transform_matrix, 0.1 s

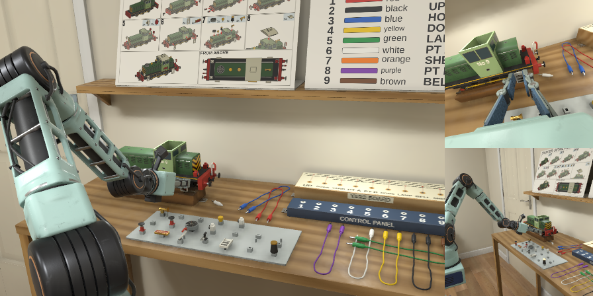R 688 195 890, 93 1 -38, 0 -100 -2, 21. Base. Camera -379 -390 1376, 88 37 -31, 37 -93 -5
matrix: 0.377 0.000 0.926 0.688 -0.014 -1.000 0.006 0.195 0.926 -0.015 -0.377 0.890; gripper: 0.021
base: 0.000 0.000 0.000

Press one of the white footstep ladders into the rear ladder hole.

matrix: 0.377 0.002 0.926 0.695 -0.013 -1.000 0.007 0.195 0.926 -0.015 -0.377 0.889; gripper: 0.000
